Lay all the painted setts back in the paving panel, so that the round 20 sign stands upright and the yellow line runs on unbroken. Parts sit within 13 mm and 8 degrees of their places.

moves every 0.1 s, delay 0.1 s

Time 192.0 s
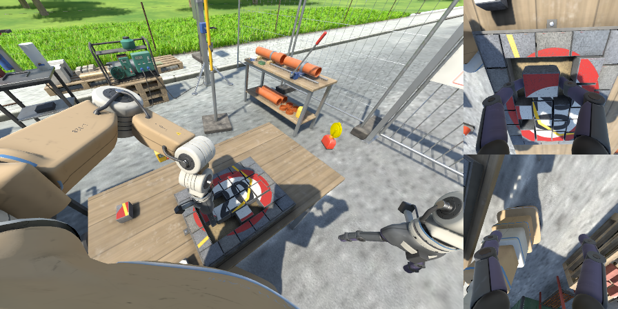C546 R596619277500600500588500453126t500426646i500574647e632525245 L479641312500600500446500584052t500536646i500467647e436547332

L496511499
L497517498
L498520499500499500500
L499518499
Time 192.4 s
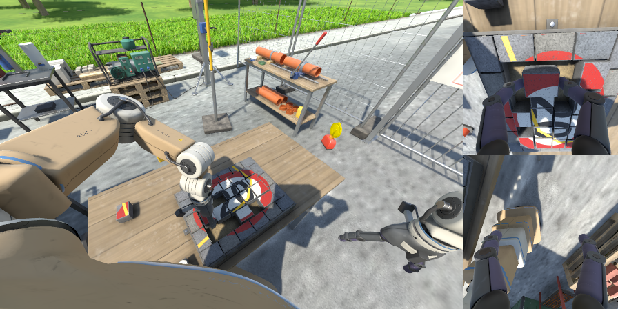C546 R596619277500600500588500453126t500426646i500574647e632525245 L478648312500600500446500584052t500536646i500467647e435551331

L499515499
L499511499
L499508499
L499505499
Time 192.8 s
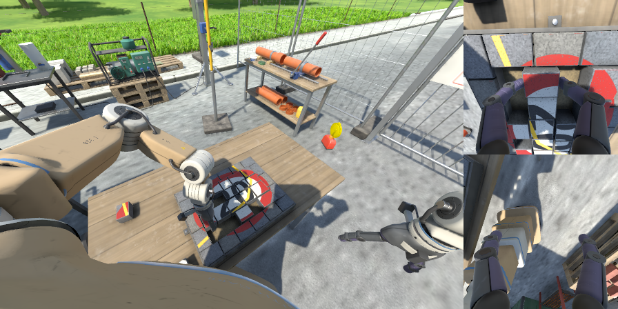C546 R596619277500600500588500453126t500426646i500574647e632525245 L478655312500600500445500584052t500536646i500467647e435557330

L499502499
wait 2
Lt500493499i500511498
L499497499t500499500i500501500
L499491499t500502500i500498500
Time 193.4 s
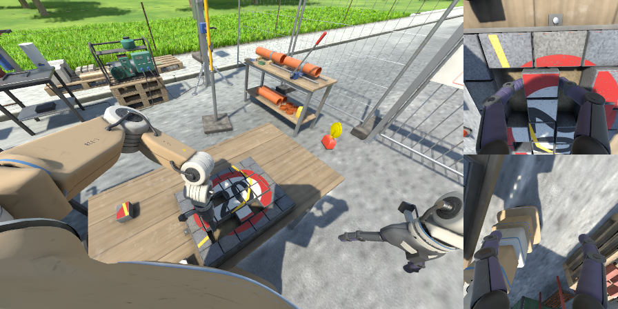C546 R596619277500600500588500453126t500426646i500574647e632525245 L478656312500600500445500584053t500536646i500466647e436558330

L498484499t500504500i500496500
L497474500500496501500t500510500i500489500e500480505
L493469501500490501500t500521500i500478499
L481470503500480500500t500521500i500478499
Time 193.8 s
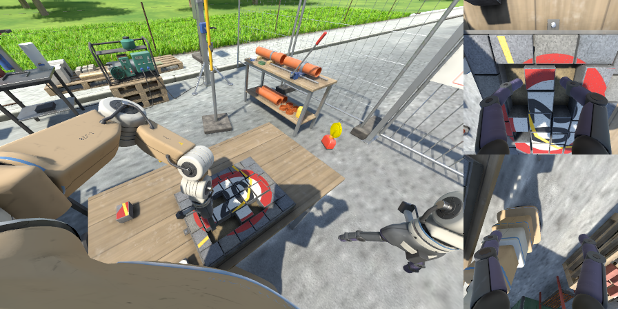C546 R596619277500600500588500453126t500426646i500574647e632526245 L477648312500600500442500581069t500544646i500458647e435554331

L467476506500471500500
L456485508500464500500
L452492508500460500500i500498500
L452496508500457500500
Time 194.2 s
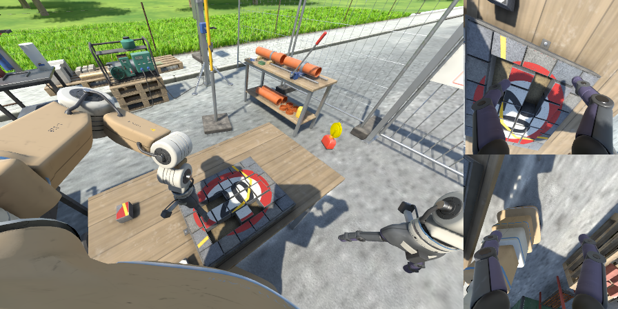C546 R596619277500600500588500453126t500426646i500574647e632526245 L462640315500600501411500546105t500561646i500440646e420547330

L453498507500456501500
L455499506500456501500e456495478
L458499506500457500500e461493476
L459498505500457500500
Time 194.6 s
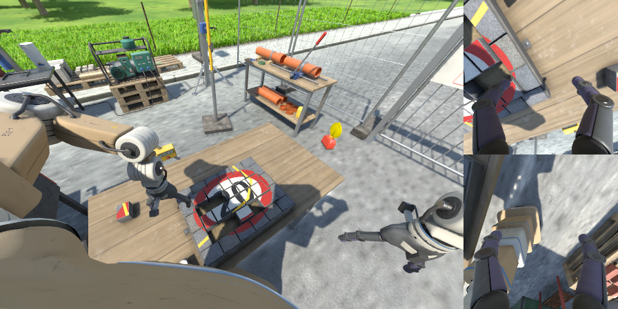C546 R597619277500600500588500453126t500426646i500574647e632525245 L443639318500600501402500482106t500562646i500439646e398545321

L457499504500456500500
L458499504500457500500
L456499504500456500500
L456498503500456501500
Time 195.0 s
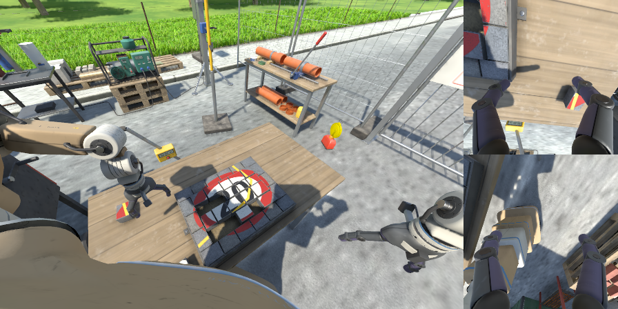C546 R597618277500600500588500453126t500426646i500574647e632525245 L424639321500600500433500426106t500562646i500439646e382543308

L455499503500456501500
L454501503501457500500
L451503502501457500500
L450508501500460501500
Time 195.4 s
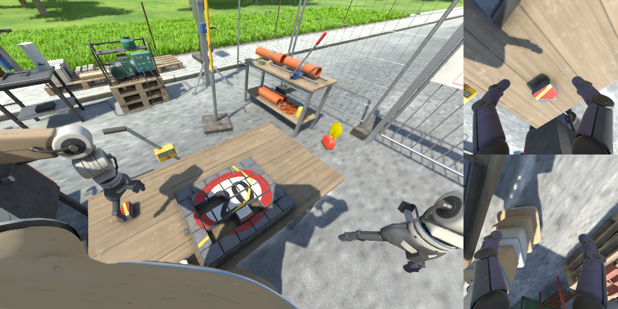C546 R597618277500600500588500453126t500426646i500574647e632525245 L404640322500600500493500400106t500562646i500439646e372541293

L455512500500465501500
L469514500501475500500
L482513499501485500500
L492507499501493501500
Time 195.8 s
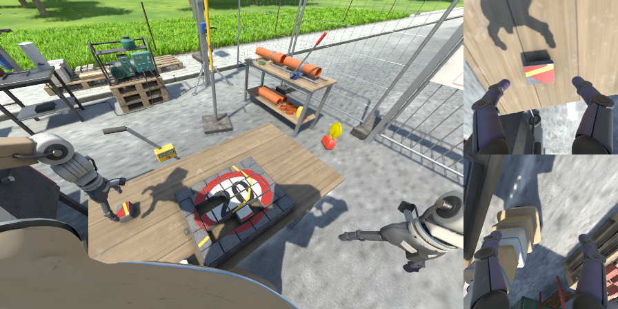C546 R597618277500600500588500453126t500426646i500574647e632525245 L388646323500600500538500408106t500562646i500439646e369541285

hold
hold
hold
L501508498t500493500i500507500
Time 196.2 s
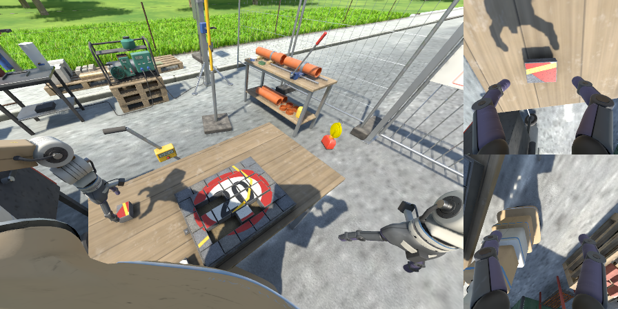C546 R597618277500600500588500453126t500426646i500574647e632525245 L387647323500600500542501409106t500562646i500439646e369541286

L502517498499500500500t500486500i500513500
L502520498t500488500i500513500
L501520498i500513500
L501515498t500497500i500512500
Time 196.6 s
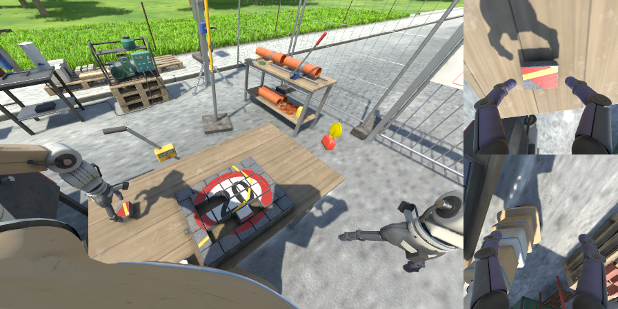C546 R597618277500600500588500453126t500426646i500574647e632525245 L387655322500600499542499409081t500549646i500451646e370543290

L501509498t500497500i500505500
L500504499t500494500i500501500
Lt500492500i500499500
Lt500497500i500512499
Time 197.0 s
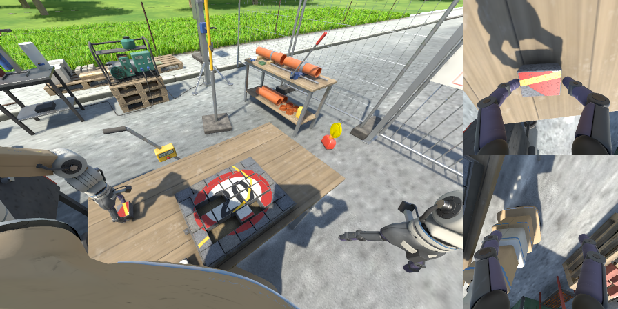C546 R597618277500600500588500453126t500426646i500574647e632525245 L387659322500600499542500409070t500544646i500457646e372545293

Lt500488499i500529495
Lt500476495i500544486
Lt500474494
Li500538488
Lt500479496i500531492
Lt500483497i500526494
Lt500486498i500522496
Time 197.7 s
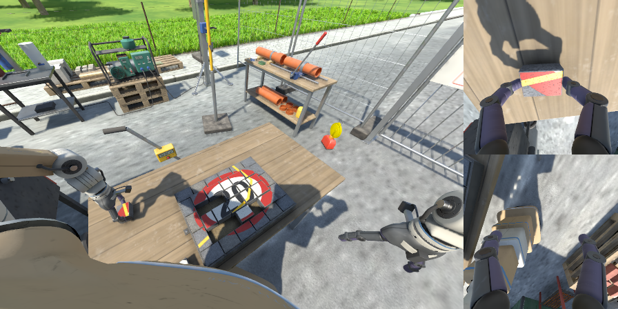C546 R597618277500600500588500453126t500426646i500574647e632525245 L387659322500600499542500409063t500542646i500463646e372545293

L501496499t500489499i500519497
L501488499501500500500i500517497
L501478499i500518497
L501464499501503500500t500486498i500520496
L504453499500509500500t500485498i500521496
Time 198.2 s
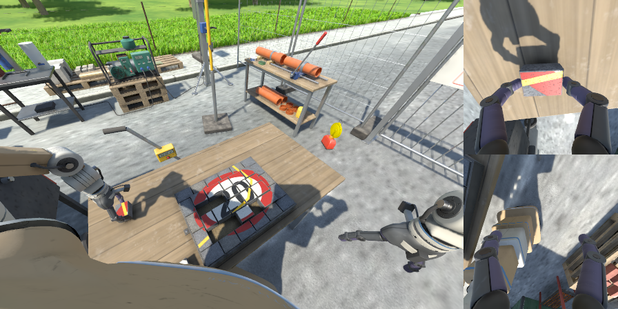C546 R597618277500600500588500453126t500426646i500574647e632525245 L387655322500600500542500409064t500543646i500462647e371543289

L517457501500522500500
L531467503500536500500t500487498
L540479504500544500500i500520496
L543489503500546500500
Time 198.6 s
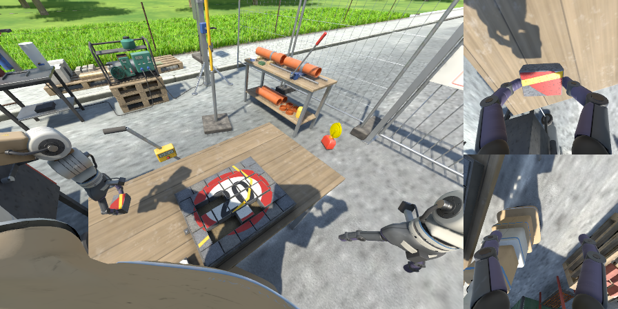C546 R597618277500600500588500453126t500426646i500574647e633525245 L394638323500600501512501401063t500542646i500462647e368540285

L541495501500545501500
L539497500500546501500
L536498499499545500500e516502529
L536498497499546500500e519501529
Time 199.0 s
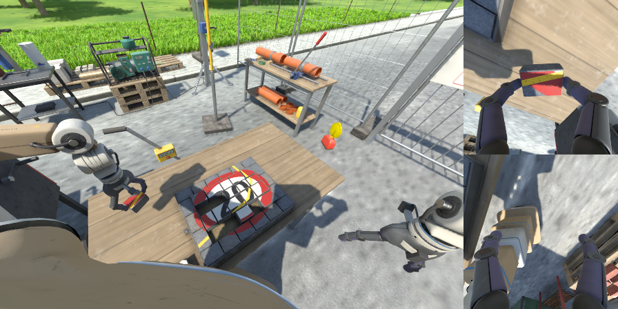C546 R597618277500600500588500453126t500426646i500574647e632525245 L411636324499600501446501416063t500542646i500462647e373542295

L535497497500545500500e518502526
L534497495500545499500t500488499i500519497e520503524
L533497495500545499500
L533497494500545500500
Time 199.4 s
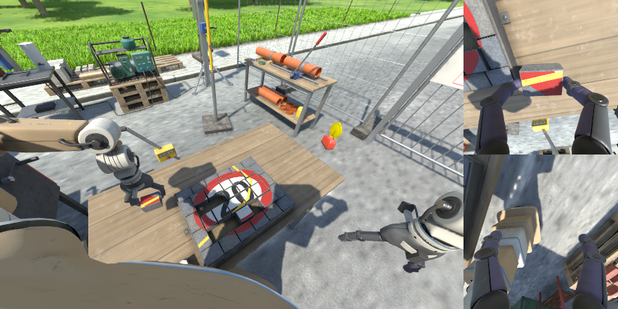C546 R597619277500600500588500453126t500426646i500574647e632525245 L426636323500600501405500469064t500542646i500462647e381543306

L532498493500545500500t500486498
L532497493500546500500
L532497492501545500500e531500523
L532497491501545500500t500488499
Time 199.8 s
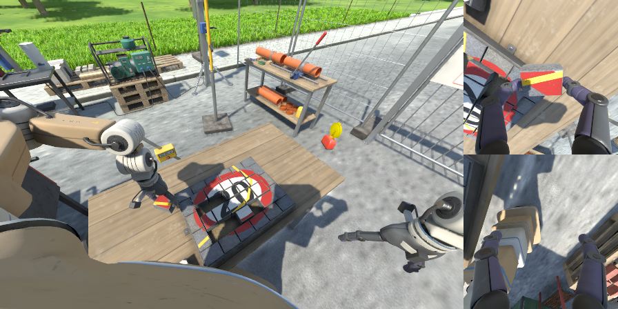C546 R597619277500600500588500453126t500426646i500574647e632526245 L440636321501600500407500537064t500542646i500462647e392545316

L532497490500546500500e535496521
L531498489500545500500t500489499e537495519
L532498488500546500500t500487499e539498517
L532497487500545500500e540500514
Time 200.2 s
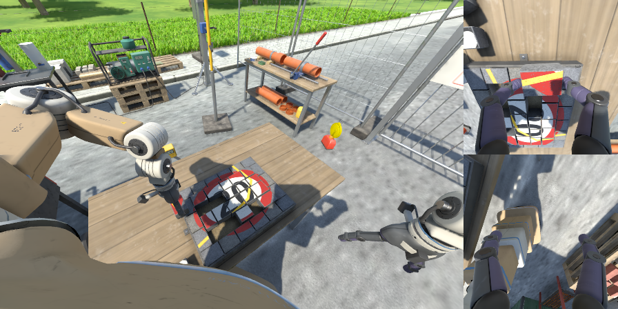C546 R597619277500600500588500453126t500426646i500574647e632526245 L453636318500600501451500587064t500543646i500462647e406544325

L533497486500545500500e540501512
L534498484500545499500e543495510
L534499482500544499500e548493507
L536500481501545500500e552496504
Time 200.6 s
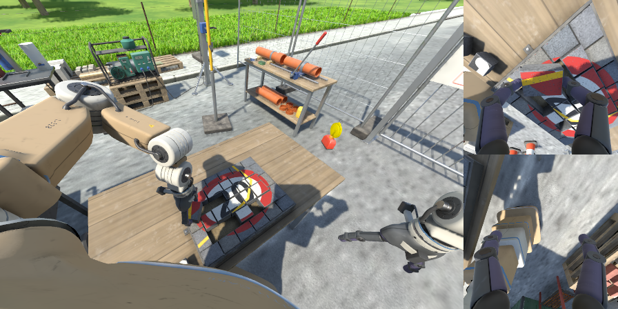C546 R597619277500600500588500453126t500426646i500574647e632525245 L468636312500600500517500598064t500543646i500462647e424543331

L535502480501542500500e549503499
L534504480500538499500e543505496
L526507483500530499500
L517507488500520499500
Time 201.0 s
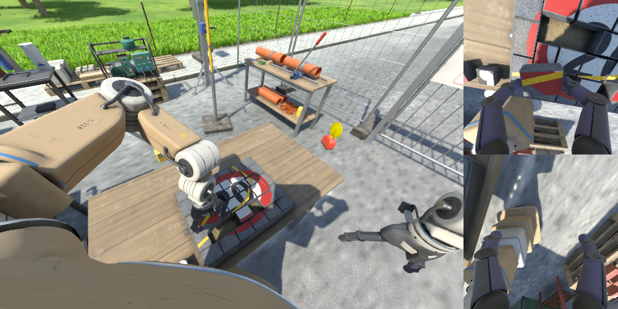C546 R596619277500600500588500453126t500426646i500574647e631525245 L483638304500600500572500569064t500543646i500462647e445543332

L507503494500510500500
L501500497
hold
hold
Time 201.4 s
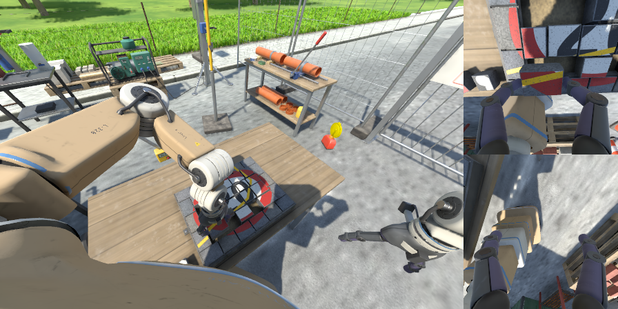C546 R596619277500600500588500453126t500426646i500574647e631525245 L488641301500600500584500554064t500543646i500462647e452545330

hold
hold
L498498500
L497498500
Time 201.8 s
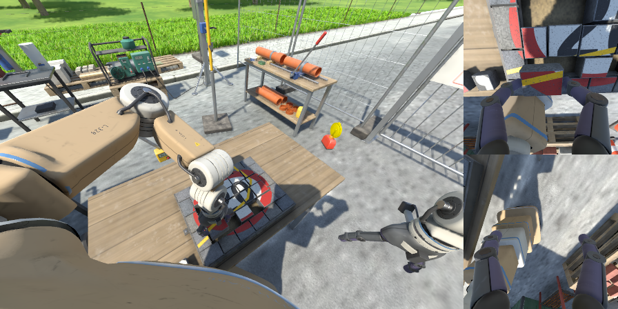C546 R596619277500600500588500453126t500426646i500574647e632525245 L488641301500600500584500554064t500543646i500462647e452546330

hold
hold
hold
L499502500
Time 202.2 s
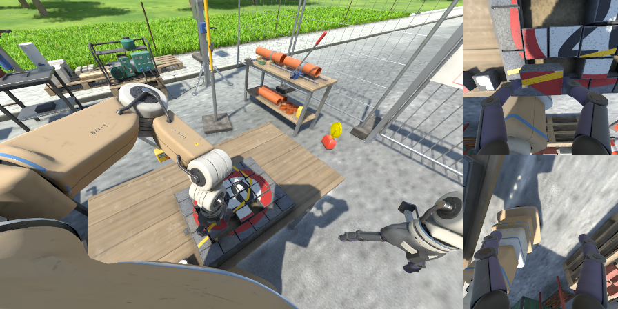C546 R596619277500600500588500453126t500426646i500574647e632525245 L487641301500600500584500554064t500543646i500462647e451546330

L499508500
L499513500
L499516500
L499516500
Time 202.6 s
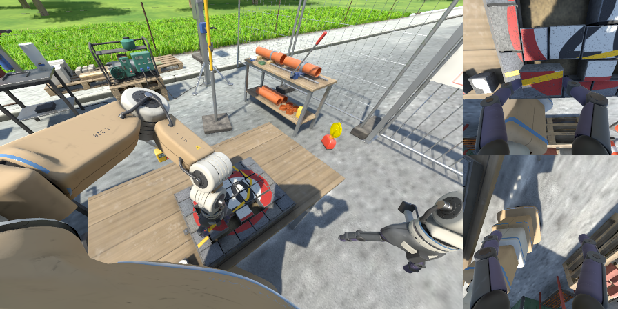C546 R596619277500600500588500453126t500426646i500574647e632525245 L487645301500600500584500554064t500543646i500462647e451549330

L499514499
L499510499
L499508499
L499506499
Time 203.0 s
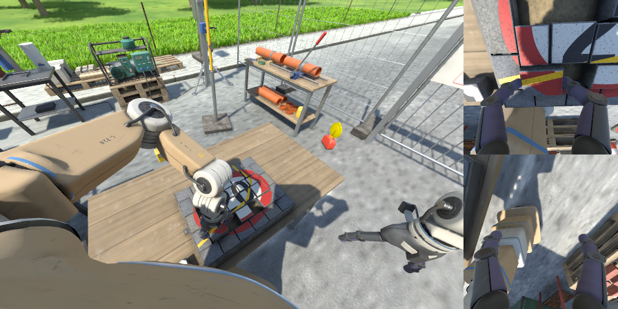C546 R596619277500600500588500453126t500426646i500574647e632525245 L487652302500600500584500554064t500543646i500462647e451554329

L499503499
hold
hold
L499500500t500494500i500510499
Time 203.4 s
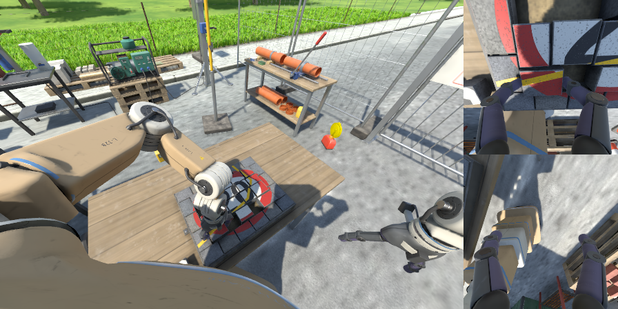C546 R596619277500600500588500453126t500426646i500574647e632525245 L487654302500600500584500554064t500543646i500463647e451556329

L499498500t500499500i500500501
L498493499t500502500i500498500
L498487499t500504500i500496500
L498477499t500510500i500488500
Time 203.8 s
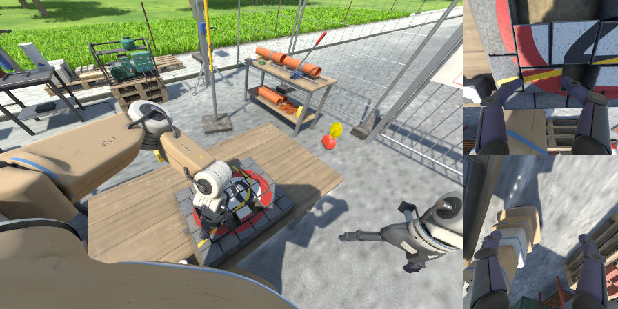C546 R596619277500600500588500453126t500426646i500574647e631525245 L487652302500600500584500554066t500544646i500461647e451555329

L499470499t500520500i500477500
L499472499t500516499i500478499
L499480499t500510499
L499489499
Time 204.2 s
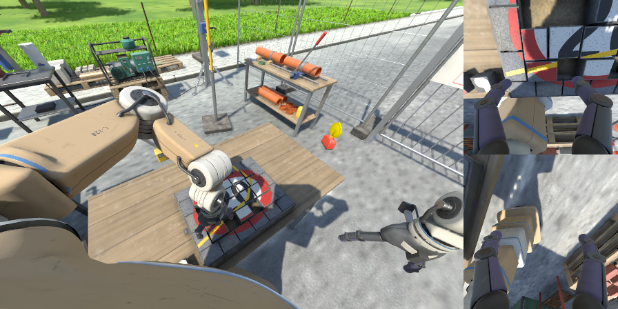C546 R596619277500600500588500453126t500426646i500574647e632525245 L487641302501600500584499554108t500563646i500439647e451547330

hold
hold
hold
hold
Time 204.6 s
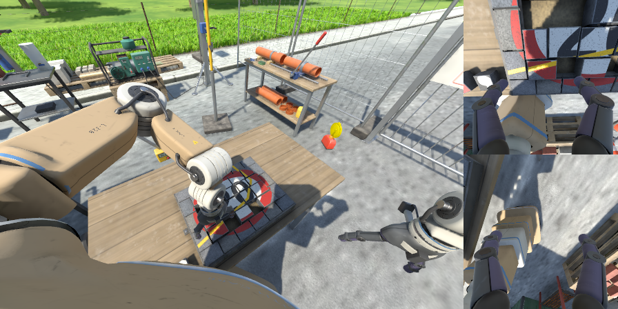C546 R596619277500600500588500453126t500426646i500574647e632525245 L487640302500600500584500554113t500565646i500436646e451545331

B500494503
B499485509
B498474515
B498464520
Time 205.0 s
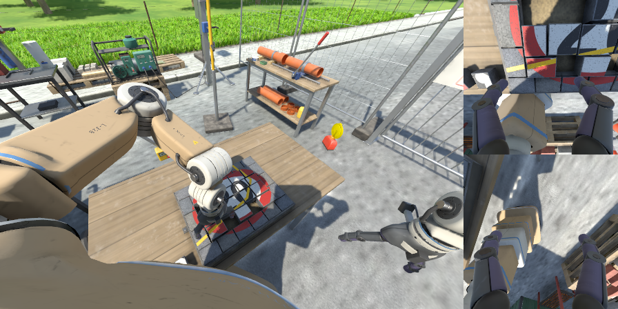C547 R597618277500600500588500453126t500426646i500574647e632525244 L488640301501600500584500554113t500565646i500436646e451545331

B498454525
B498447529
B498444531
B498440533
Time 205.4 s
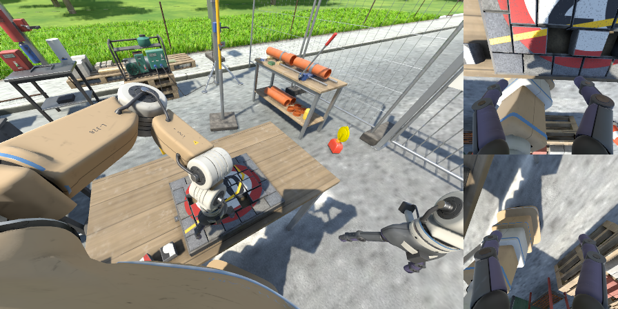C546 R597619277500600500588500453126t500426646i500574647e629525245 L488640302500600500584500554113t500565646i500436646e449545333

B498439533
B498440533
B498444531
B498451527
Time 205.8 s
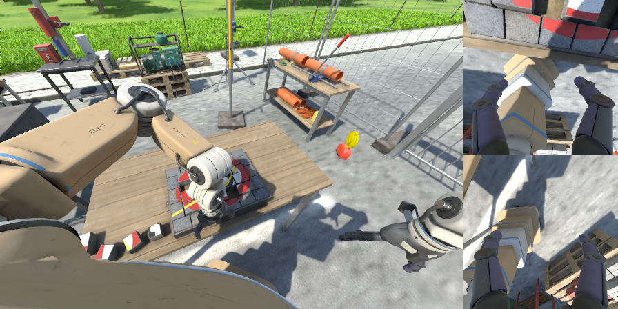C546 R596619277500600500588500453126t500426646i500574647e628525245 L487640302500600500584500554113t500565646i500436646e449545333

B498457524
B499466519
B499475513
B499487507
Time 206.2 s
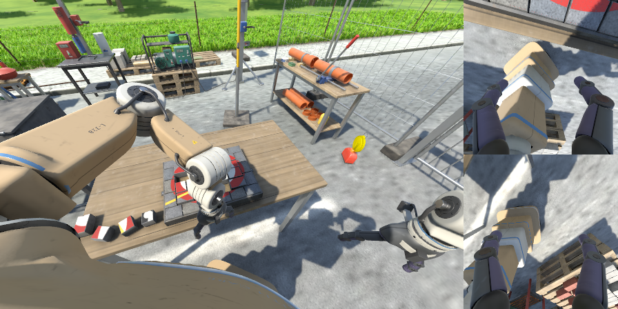C546 R596619278500600500588500453126t500426646i500574647e629525246 L487640302500600500584500554113t500565646i500436646e449545332

hold
hold
hold
hold
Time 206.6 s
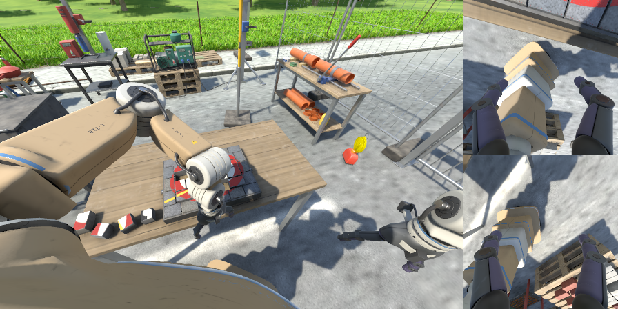C546 R596618277500600500588500453126t500426646i500574647e631525246 L487640302500600500584500554113t500565646i500436646e450545331

hold
L491498503500498500500
L479497509500496500500
R497498500 L465497516500493500500
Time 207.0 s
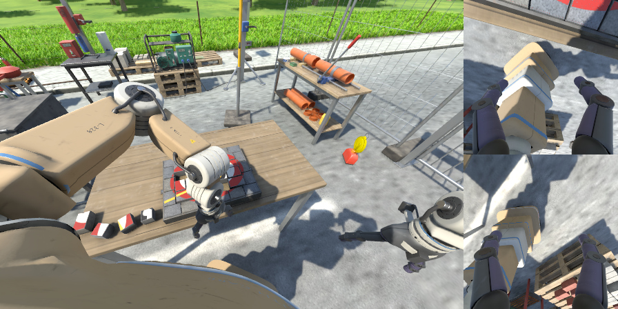C546 R596619277500600500588500453126t500426646i500574647e631525245 L484639303500600500583500556113t500565646i500436646e449545331

L453498520500490500500
L444499522500488500500
L442499521500486500500
L439499520500484500500
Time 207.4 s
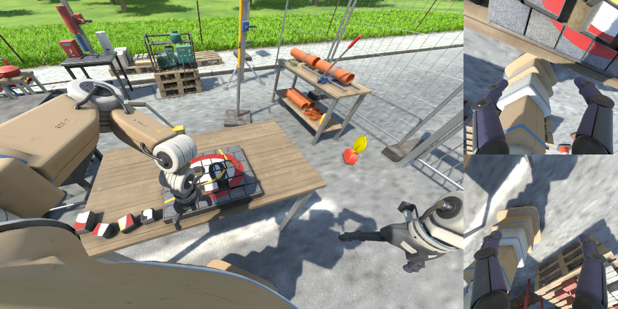C546 R596619277500600500588500453126t500426646i500574647e632525245 L465639312500600500573500568113t500565646i500436646e426544331

L439499517500483501500e433491475
L437499515500481501500
L437498513501481501500
L437499510501481501500
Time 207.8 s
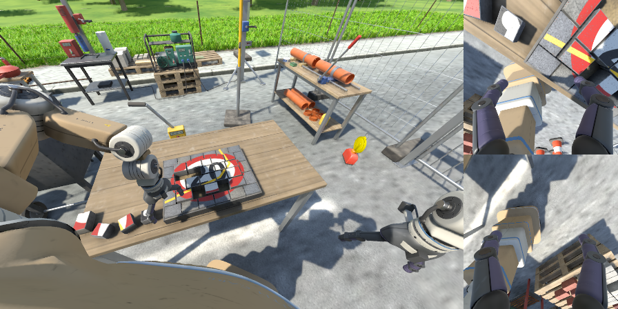C546 R597619277500600500588500453126t500426646i500574647e632525245 L438639319500600500553500585113t500565646i500436646e396541320

L436499507500480500500
L437499504500480500500
L437498501501481501500
L437498499501481501500
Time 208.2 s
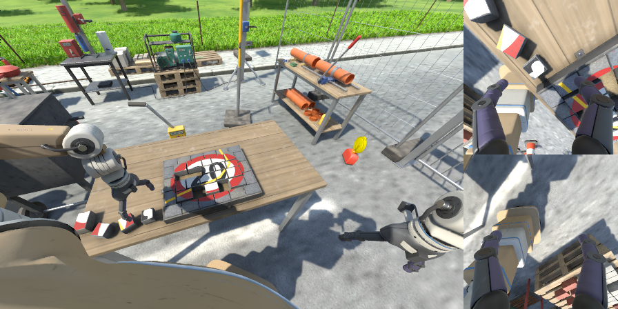C546 R597618277500600500588500453126t500426646i500574647e632525245 L411639322501600500526500597113t500565646i500436646e375541298

L438499496500481501500
L436499493500481501500e488504463
L436499490500482501500e491506467
L438500488500484501500
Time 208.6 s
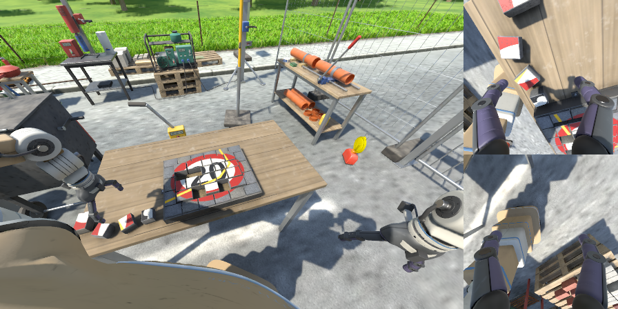C546 R597619277500600500588500453126t500426646i500574647e632525245 L383639320501600500498500600113t500565646i500436646e367542279

L439502486501485502500
L443507484501486502500
L451512485500489501500
L465515489500492501500
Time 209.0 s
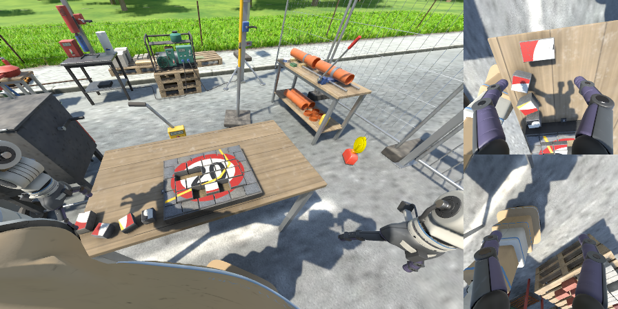C546 R597619278500600500588500453126t500426646i500574647e632526246 L358642314501600500476500597113t500565646i500436646e365542270

L480514493500495501500
L492508496
Le501504498
hold
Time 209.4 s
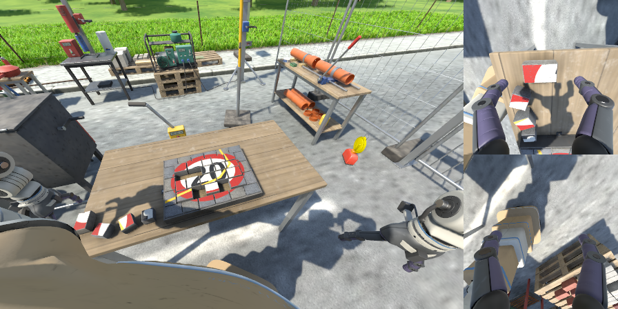C546 R597619278500600500588500453126t500426646i500574647e633526245 L350647312501600500470501595113t500565646i500436646e365543272

L501498499
L501500499t500493500i500506500
L501507499500500501500t500487500i500512500
L502515499t500488500i500512500e503497513
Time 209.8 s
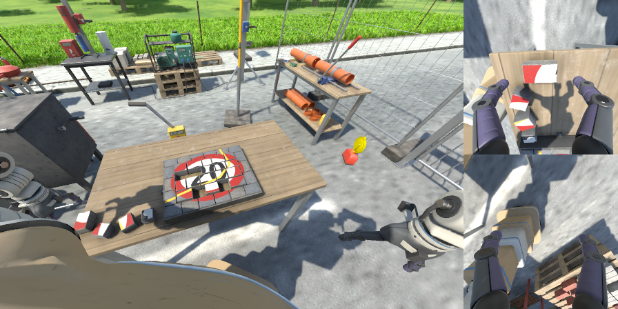C546 R597618278500600500588500453126t500426646i500574647e632525245 L350648312500600500470500596106t500561646i500439646e365544271

L502520498t500493500i500512500e505496518
L502520498t500496500i500512500e506498521
L501515499t500497500i500505500e506499518
L501509498t500494500i500505500e504500512
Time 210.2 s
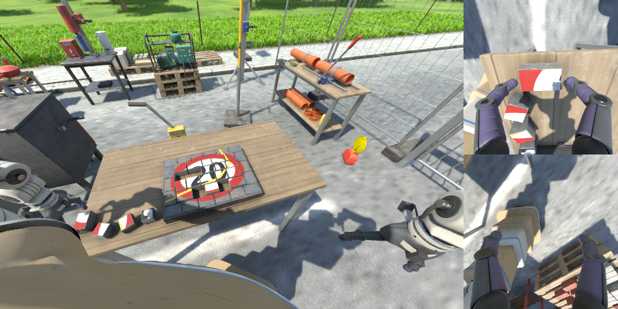C546 R597618278500600500588500453126t500426646i500574647e632526245 L351657312499600500470500596080t500551646i500454646e367543279

Lt500492500i500501500e502500506
L500500499t500496500i500514499
L500498499t500486499i500531495
Lt500473496i500546487
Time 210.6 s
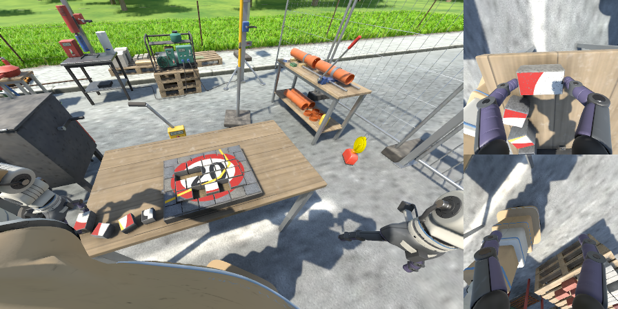C546 R597619278500600500588500453126t500426646i500574647e632526245 L351659312499600500470500596072t500546646i500457646e368543282

Lt500470495i500545486
Lt500472495i500539488
Lt500478497i500532492
Lt500483498i500526495
Lt500486499i500522497
Lt500488499i500519497
Lt500489499i500517497
hold
L502498498
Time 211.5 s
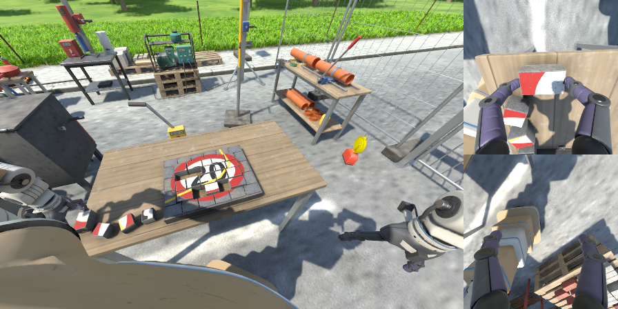C546 R597619278500600500588500453126t500426646i500574647e632526245 L351659312499600500470500595071t500547646i500460647e368543282

L503497497
hold
hold
hold
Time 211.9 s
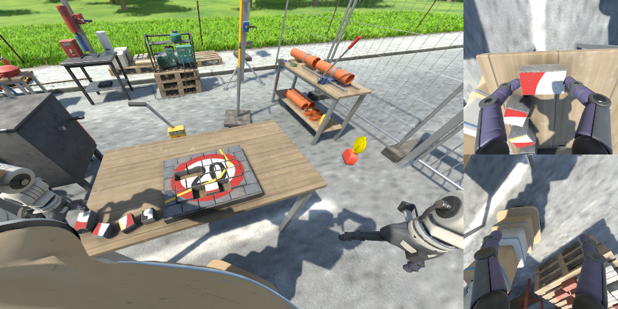C546 R597619277500600500588500453126t500426646i500574647e633526245 L351659311499600500470500595071t500547646i500460646e368543281

L501489499i500516498
L501478499
L501465499e493488479
L503455500501502500500t500486499i500517497
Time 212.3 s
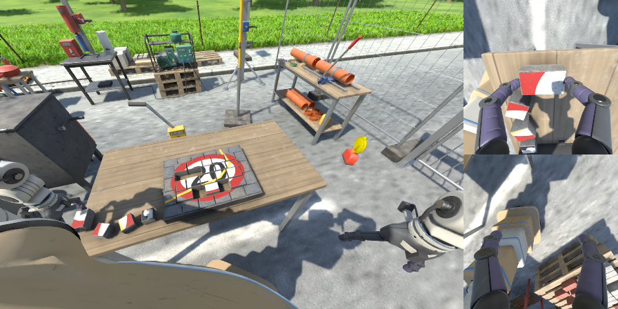C546 R597619277500600500588500453126t500426646i500574647e633526245 L352653311500600500470500595071t500547646i500460647e366542277

L514457507500508500500
L529465517500514500500i500518497
L542478525500519500500
L550489530500522500500t500488499
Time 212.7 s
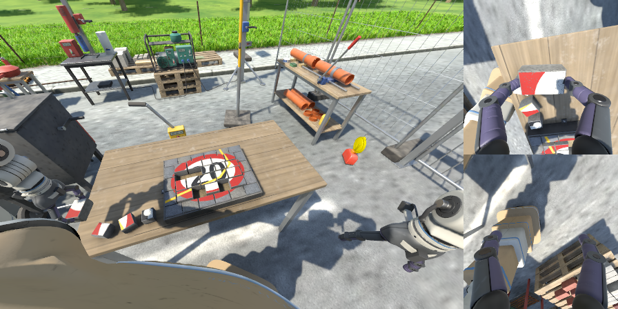C546 R597618278500600500588500453126t500426646i500574647e633526246 L360637316499600500485499599071t500547646i500459647e365537271

L554495532500525499500
L554497531500528499500
L553498530500529500500
L554498530500529500500
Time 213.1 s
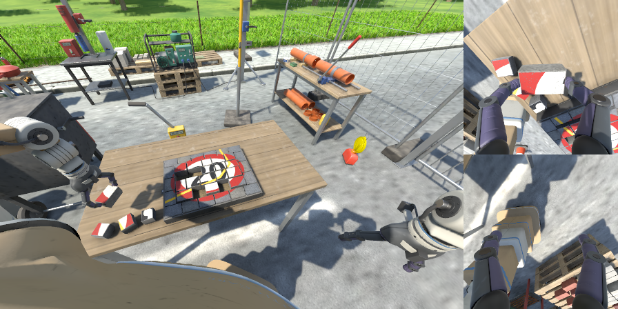C546 R597618277500600500588500453126t500426646i500574647e632525245 L382636330499600500524500597071t500547646i500460647e368539283

L554497530500530499500
L554497531500530499500e528504545
L554497531501530499500e533501546
L554496532501529500500
